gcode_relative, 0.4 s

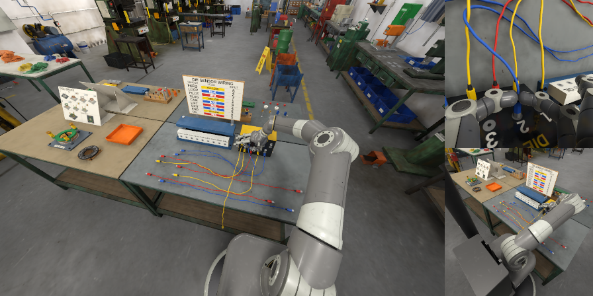R 742 205 113, 3 42 -91, -3 91 42, 0, tips 0 -14 158, 30 104 172, 0 9 160, -30 104 172. Base. Camera 14 179 890, 64 19 -74, 29 -96 0

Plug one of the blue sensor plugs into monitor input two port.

G91 G1 X-3.9 Y-0.4 Z-0.1
M100 (thumb) 0.0 2.0 -1.0
M100 (index) 0.0 -1.4 0.9
M100 (middle) 0.0 -3.0 -2.0
M100 (ring) 0.0 -2.0 1.2
